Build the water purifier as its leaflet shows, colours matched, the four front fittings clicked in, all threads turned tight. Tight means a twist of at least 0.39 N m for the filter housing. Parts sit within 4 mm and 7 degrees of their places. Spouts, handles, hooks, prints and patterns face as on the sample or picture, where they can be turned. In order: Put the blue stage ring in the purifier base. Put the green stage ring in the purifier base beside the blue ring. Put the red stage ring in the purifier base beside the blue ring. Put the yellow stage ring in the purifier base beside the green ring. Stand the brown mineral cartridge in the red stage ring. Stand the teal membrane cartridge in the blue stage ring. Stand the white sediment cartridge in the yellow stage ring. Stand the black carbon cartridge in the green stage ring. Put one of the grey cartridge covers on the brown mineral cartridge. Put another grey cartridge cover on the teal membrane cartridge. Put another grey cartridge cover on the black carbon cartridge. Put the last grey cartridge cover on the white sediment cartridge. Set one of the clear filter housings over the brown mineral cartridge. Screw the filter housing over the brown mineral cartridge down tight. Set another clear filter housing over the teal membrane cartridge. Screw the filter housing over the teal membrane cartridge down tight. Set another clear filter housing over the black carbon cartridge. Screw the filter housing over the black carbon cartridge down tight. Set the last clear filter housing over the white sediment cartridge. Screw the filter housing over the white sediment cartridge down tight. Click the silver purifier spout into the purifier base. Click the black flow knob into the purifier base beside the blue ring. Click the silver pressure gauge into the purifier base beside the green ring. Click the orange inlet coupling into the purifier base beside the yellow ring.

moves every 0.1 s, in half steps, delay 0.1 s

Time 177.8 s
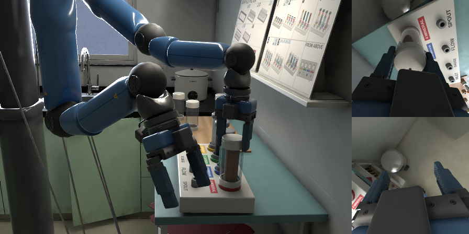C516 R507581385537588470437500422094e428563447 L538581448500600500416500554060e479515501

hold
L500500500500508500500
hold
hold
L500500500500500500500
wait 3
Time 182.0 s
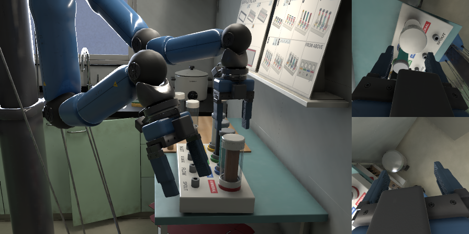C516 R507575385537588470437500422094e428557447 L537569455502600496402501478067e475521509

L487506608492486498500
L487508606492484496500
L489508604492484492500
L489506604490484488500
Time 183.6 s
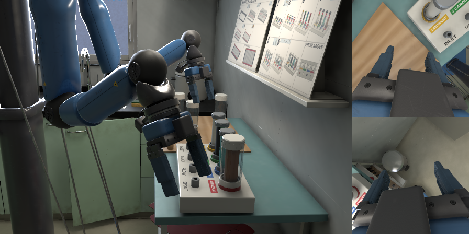C516 R507575385537588470437500422094e428557447 L527574548525595480423507437067e441555557

L487506606496484500500
L487506604496484500500
L487506604496486500500
L489506604496486498500
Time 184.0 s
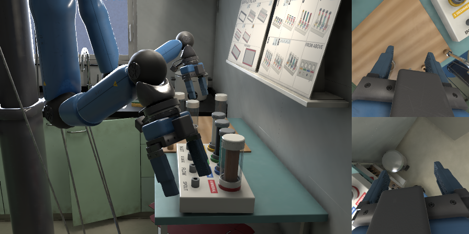C516 R507575385537588470437500422094e428557447 L524575572528594480431505427067e439555562

L489508604496484498500
L489510598496484500500
L490520576496488500500
L493532550498492500500
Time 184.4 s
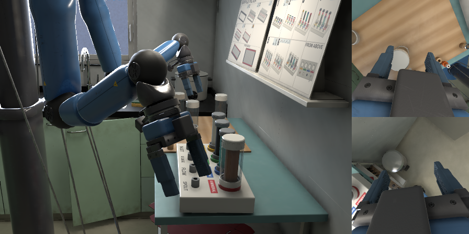C516 R507575385537588470437500422094e428557447 L521577595531593480440502420067e440554568

L499532524498494500500
L500526506498496502500
L498514498
L498504498
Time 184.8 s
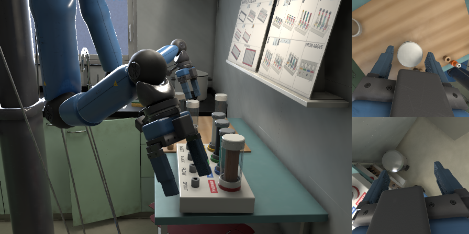C516 R507575385537588470437500422094e428557447 L520583602532592479444500417067e440554570

L500500500
hold
hold
L500508500
L500520500
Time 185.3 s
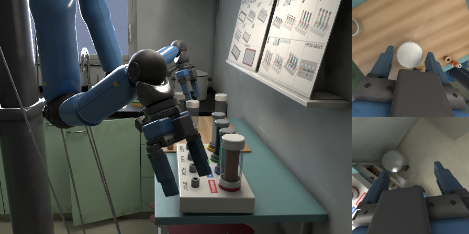C516 R507575385537588470437500422094e428557447 L520584602531593479444500417067e440554570

L500528500
L498532500
L498530500
L498526500
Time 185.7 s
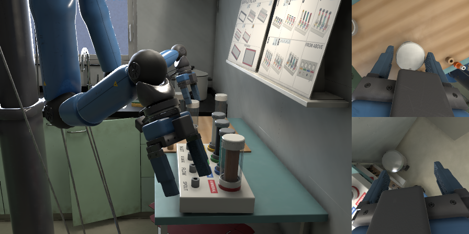C516 R507575385537588470437500422094e428557447 L520590602531593479444500417067e439554569

L500518500
hold
hold
L500498500500500500486
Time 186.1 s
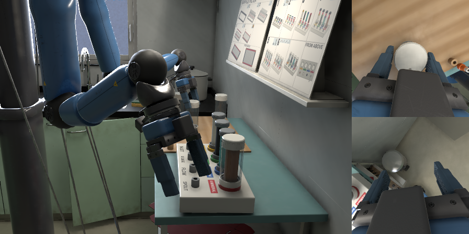C516 R507575385537588470437500422094e428557447 L520594602531593479444500417067e438554569

hold
hold
hold
hold
hold
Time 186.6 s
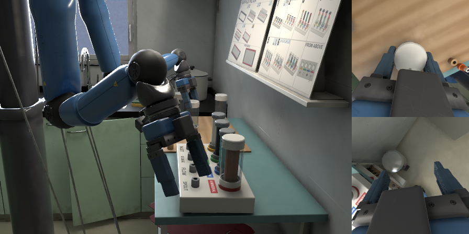C516 R507575385537588470437500422094e428557447 L520594602531593479444500417060e438554569

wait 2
L500484500
L500464500
L500442500502500498500
L500424498504500496500
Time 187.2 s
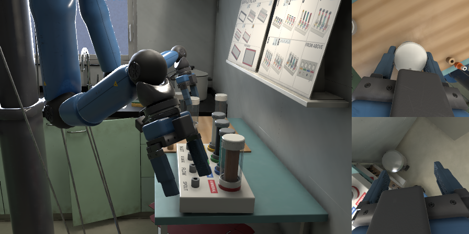C516 R507575385537588470437500422094e428557447 L520588602532593479444500417060e438554569

L502408492506500490500
L505402480508500486500
L509412456508500486500
L514426432506500484500
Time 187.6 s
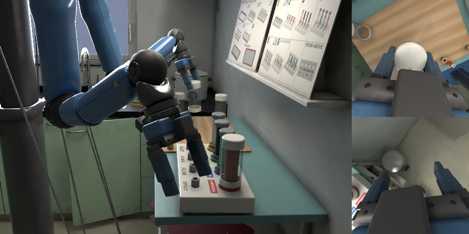C516 R507575385537588470437500422094e428557447 L521568599539591484445510417060e440554569

L516446414504502486500
L515460404500502490500
L515468398496500494500
L515472398494500496500
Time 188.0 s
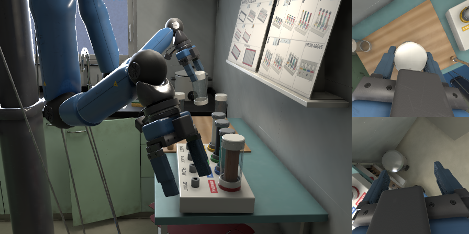C516 R507575385537588470437500422094e428557447 L524557579547587486446516418060e438555564

L515474398492502498500
L513472398492502498500
L513472398494502496500
L515472398494502494500
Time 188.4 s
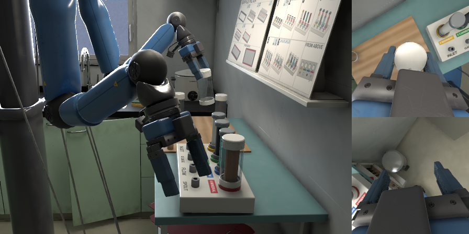C516 R507575385537588470437500422094e428557447 L528551556549586482446513417060e440555559

L515470398492500494500
L515470398492500496500
L513472398492502498500
L513472398492502500500
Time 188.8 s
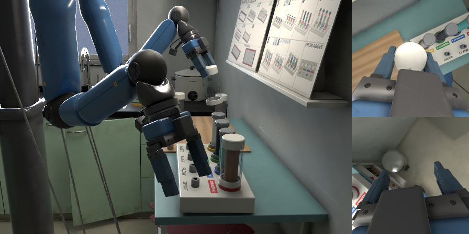C516 R507575385537588470437500422094e428557447 L531545533551583477446511417060e445554553

L513474398492502502500
L513474398494502502500
L513472398494502500500
L513470398494500500500
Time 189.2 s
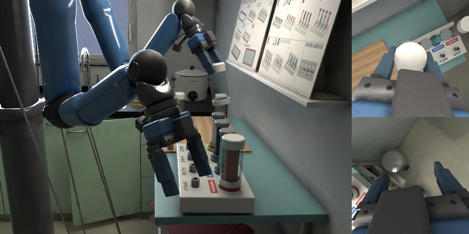C516 R507575385537588470437500422094e428557447 L534539510550582473445506417060e453550545

L511472398496500504500
L511474398496502506500
L511480400498502508500
L511490402502500510500
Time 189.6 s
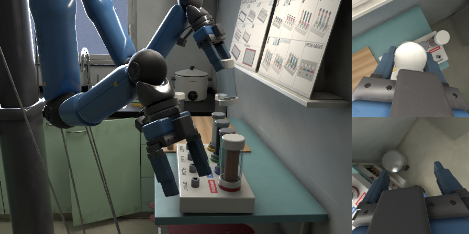C516 R507575385537588470437500422094e428557447 L537534487547583470444502417060e461544533

L510516414506500514500
L504542432508500516500
L501552464508500516500
L498550490508500512500
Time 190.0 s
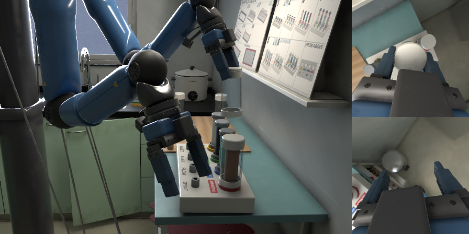C516 R507575385537588470437500422094e428557447 L539539469537590475445500417060e466537522

L498536502506500508500
L498524504504500506500
L498510504
hold
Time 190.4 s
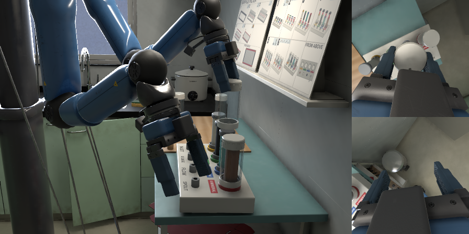C516 R507575385537588470437500422094e428557447 L538546469532593479445500417060e466536521

hold
L500508500
L502518502
L502524504
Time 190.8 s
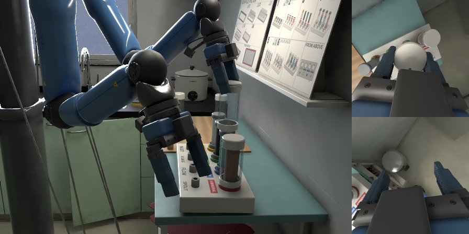C516 R507575385537588470437500422094e428557447 L538548469532593479445500417060e466537521

L500528502
L498540500
L498550500
L500558500
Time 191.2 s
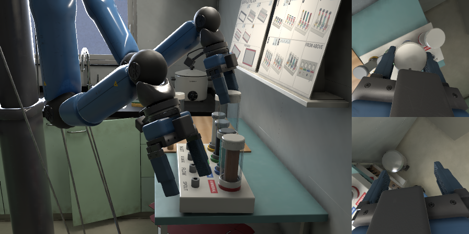C516 R507575385537588470437500422094e428557447 L539556470532593479445500417060e464539523

L500562500
L498562500
L498558502
L500544500
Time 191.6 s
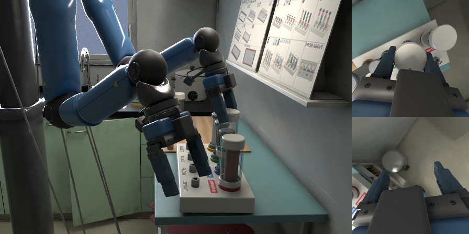C516 R507575385537588470437500422094e428557447 L539570469532593479445500417060e460542526

L500532500
L498516500
hold
hold
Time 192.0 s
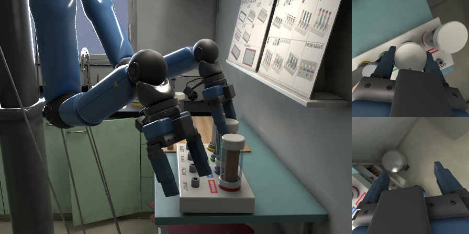C516 R507575385537588470437500422094e428557447 L539576470532593479445500417060e458544527

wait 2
L500500500
L500502500
L500504500
L498506500
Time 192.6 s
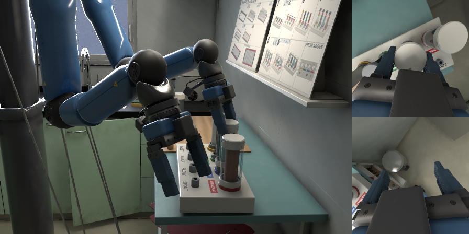C516 R507575385537588470437500422094e428557447 L539576469532593479445500417060e458544527

L498508500
L500508500
L500508502
L500508502
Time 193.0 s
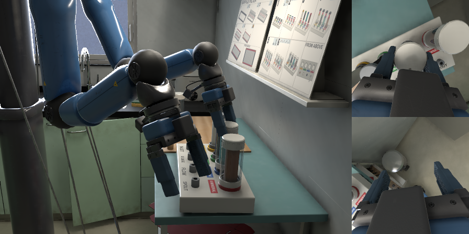C516 R507575385537588470437500422094e428557447 L538578469532593479445500417060e458544527

L500510502
L500500500
hold
hold
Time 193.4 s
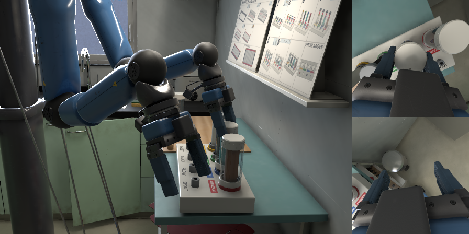C516 R507575385537588470437500422094e428557447 L538578469532593479445500417060e458544527

hold
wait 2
L500500502500500500510
L500500502500500500507
hold
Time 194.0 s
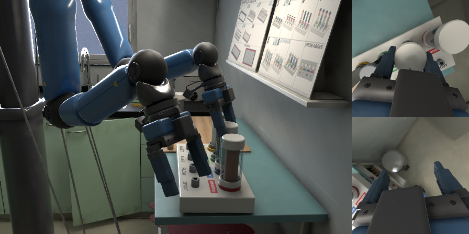C516 R507575385537588470437500422094e428557447 L538578469532593479444500417060e458544528

hold
hold
hold
hold
L500500500502500504500
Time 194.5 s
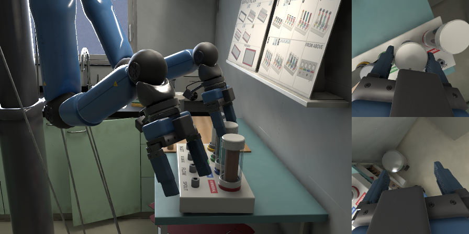C516 R507575385537588470437500422094e428557447 L539578470532593479445500417067e458544528

L498500500504500508500
L498500500506500512500
L500500500510500516500
L500500500515500520500
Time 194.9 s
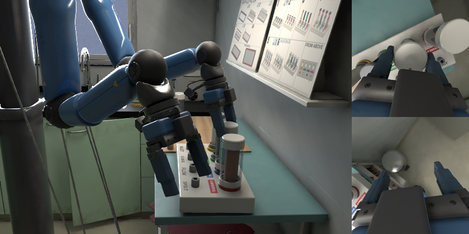C516 R507575385537588470437500422094e428557447 L538579470526595482444500417067e460542526

L498500500517500524500
L498500500517500524500
L498500502515500522500
L498498502510500518500
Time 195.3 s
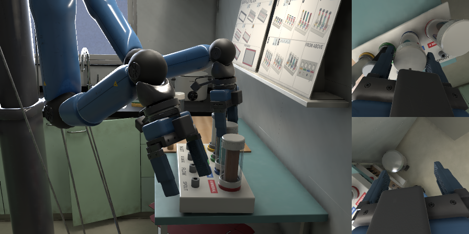C516 R507575385537588470437500422094e428557447 L538579470510599494444500417067e468534520

L498498502506500512500
L498498500504484506500
L498500500502460502500
L500500500500434500500
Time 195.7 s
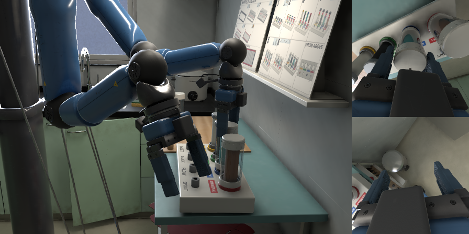C516 R507575385537588470437500422094e428557447 L538579470500600500449500414067e473529517

L500500500500408500500
L500498500500396500500
L500498500500394500500
L500500500498392500500
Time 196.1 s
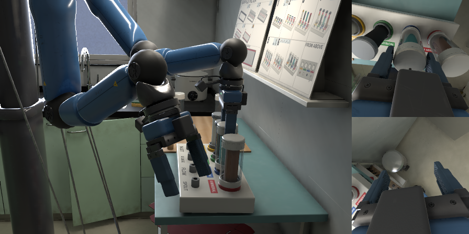C516 R507575385537588470437500422094e428557447 L538579470500600500510500401067e473528517

L500500500500392500500
L500500500500392500500
L500498500500392498500
L498500500500392500500
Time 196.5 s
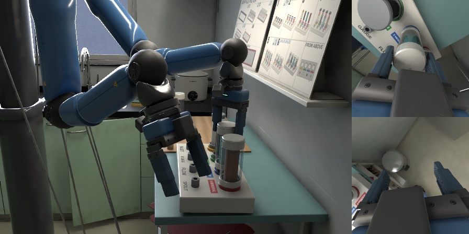C516 R507575385537588470437500422094e428557447 L538579470500600500580500440067e474528517

L498500500500392500500
L500498500500392500500
L500498500500394500483
L500500500500410500500
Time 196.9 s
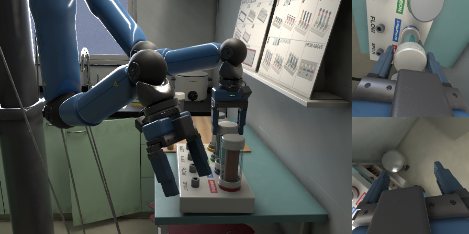C516 R507575385537588470437500422094e428557447 L538579470500600500598500519067e473529517

L500500500500432500500
L500500500500460500500
L500500500500480500500
hold
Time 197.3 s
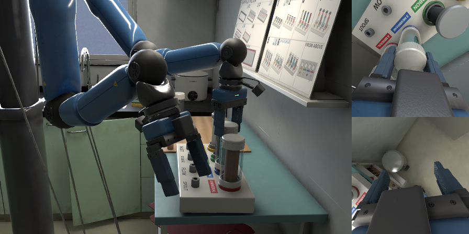C516 R507575385537588470437500422094e428557447 L538579470500600500579500562060e473529517

hold
hold
hold
L500500500500508500500
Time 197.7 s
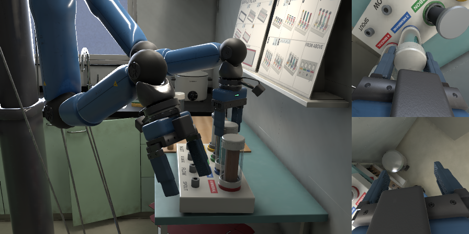C516 R507575385537588470437500422094e428557447 L538579470500600500578500562060e473529517

L500500500500532500500
L500500500500568500500
L500500500500592500500
L500500500500600500500
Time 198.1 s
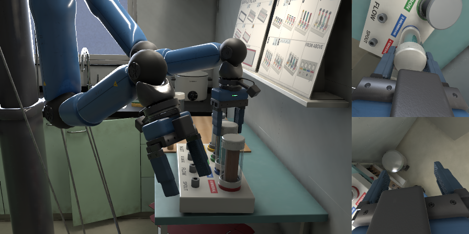C516 R507575385537588470437500422094e428557447 L538579470500600500595500531060e473529517

L500500500500602500500
L500500500500602500500
L500500500500602500500
L500500500500602500500
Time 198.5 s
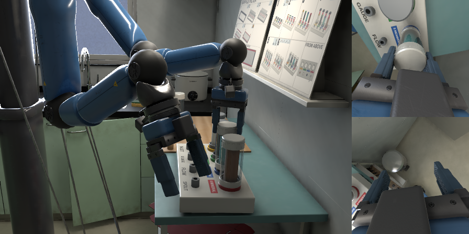C516 R507575385537588470437500422094e428557447 L538579470500600500589500455060e473529517

L500500500500602500500
L500500500500602500500
L500500500500602500500
L500500500500602500500
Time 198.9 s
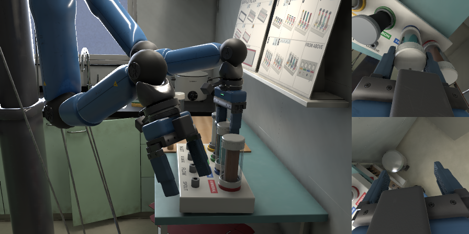C516 R507575385537588470437500422094e428557447 L538579470500600500532500405060e473529517

L500500500500602500500
L500500500500602500500
L500500500500602500500
L500500500500602500500
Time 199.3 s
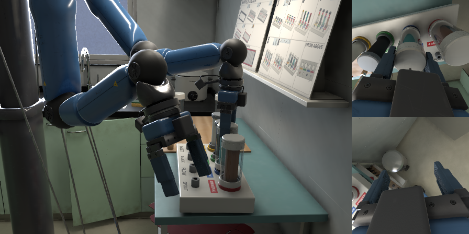C516 R507575385537588470437500422094e428557447 L538579470500600500455500411060e473529517

L500500500500602500500
L500500500500602500500
L500500500500602500500
L500500500500602500500
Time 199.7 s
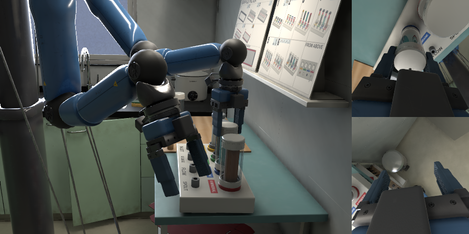C516 R507575385537588470437500422094e428557447 L538579470500600500405500468060e473529517

L500500500500602500500
L500500500500602500500
L500500500500602500500
L500500500500602500500
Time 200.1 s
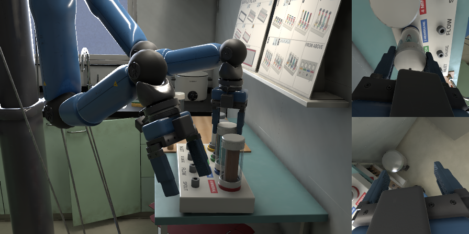C516 R507575385537588470437500422094e428557447 L538579470500600500410500544060e473529517

L500500500500602500500
L500500500500602500500
L500500500500602500500
L500500500500602500500
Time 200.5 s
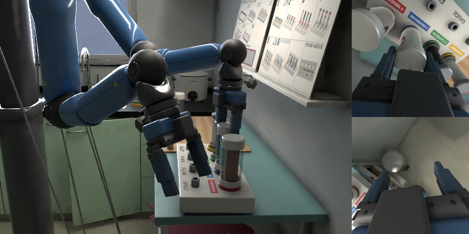C516 R507575385537588470437500422094e428557447 L538579470500600500468500595060e473529517

L500500500500598500510
L500500500500580500507
L500500500500558500500
L500500500500530500500
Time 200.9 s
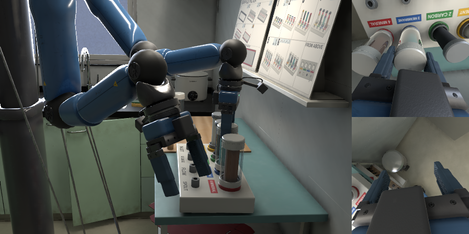C516 R507575385537588470437500422094e428557447 L538580470500600500533500594068e473529517

hold
hold
L500498500500500500500
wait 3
L498500500500478500500
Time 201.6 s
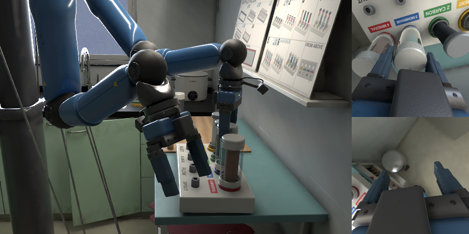C516 R507575385537588470437500422094e428557447 L538579470500600500541500591067e473529517

L498500500500454500500
L500500500500428500500
L500500500500408500500
L500500502500400500500
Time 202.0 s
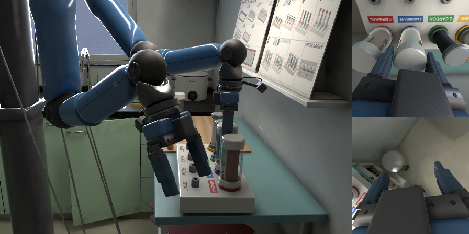C516 R507575385537588470437500422094e428557447 L538580470500600500509500600067e473529517

L500500502500398500500
L500498500500398500500
L500498500500398500500
L498500500500398500500
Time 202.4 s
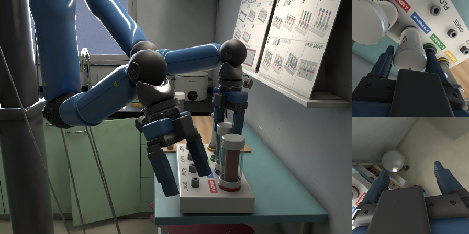C516 R507575385537588470437500422094e428557447 L538580470500600500436500577067e473529517

L498500500500398500500
L500500500500400500500
L500498500500398500500
L500498500500398500500
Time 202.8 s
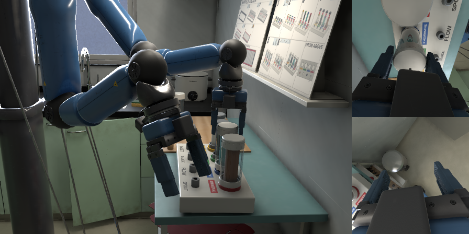C516 R507575385537588470437500422094e428557447 L538580470500600500401500510067e473529517

L500500500500398500500
L500500500500398500500
L500500500500398500500
L500500500500400500500
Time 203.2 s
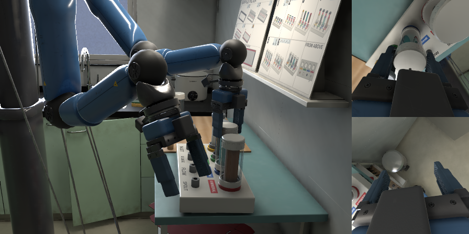C516 R507575385537588470437500422094e428557447 L538580470500600500423500437067e473529517

L500498500500400500500
L500498500500398500500
L498500500500398500500
L498500500500398500500
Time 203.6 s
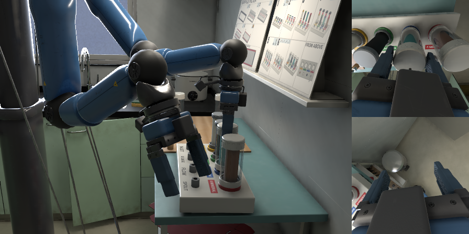C516 R507575385537588470437500422094e428557447 L538579470500600500489500401067e473528516

L500500500500398500500
L500500500500398500500
L500500502500398500500
L500500502500398498500
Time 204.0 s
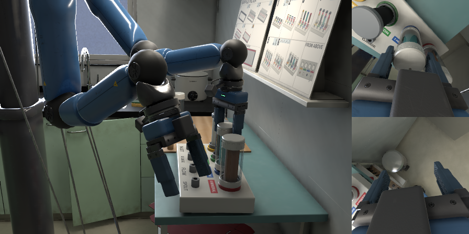C516 R507575385537588470437500422094e428557447 L538580470500600500562500422067e473528516

L500498500500398498500
L498498500500398500500
L500498500498400500500
L500500500500400500500
